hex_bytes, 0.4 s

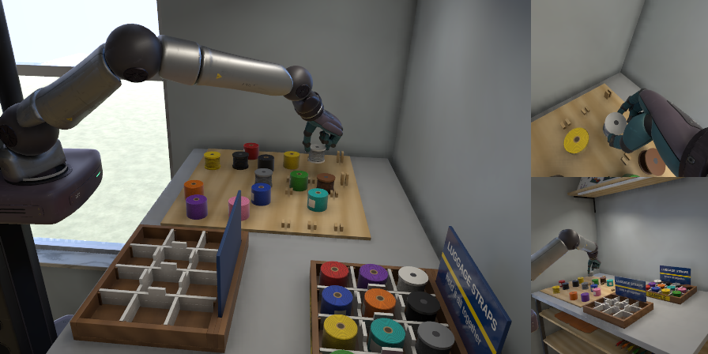R 150 370 1028, -11 94 32, 94 0 33, 26, tips 15 17 124, 15 74 125, 7 43 68, -10 40 60, -21 40 54. Base. Camera 455, 1 41 91, 100 -2 0

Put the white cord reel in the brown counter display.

5B04246B66E07FEAF2E0C80080080080080080080080E7D480180C7F67FD80D7F0800800800
